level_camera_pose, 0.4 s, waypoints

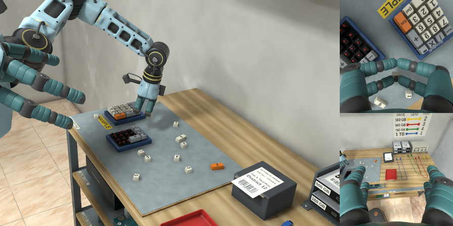R -145 241 504, 78 48 41, 46 1 -89, 112, tips 19 -66 131, 19 66 131, -19 66 131, -19 -66 131. L -58 648 1177, -19 98 4, 16 -1 99, 0, tips 19 7 108, 19 -6 108, -19 -11 109, -19 11 109. Base. Camera 705, 2 48 88, 100 -5 0
R464560376578548541546501411112t500500500i500500500m500500500r500500500 L486662544481598504516499599000t500500500i500500500m500500500r500500500 B500500500

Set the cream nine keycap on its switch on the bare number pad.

L480662529481598495472500596000t500499499i500502498m500505497r500495497
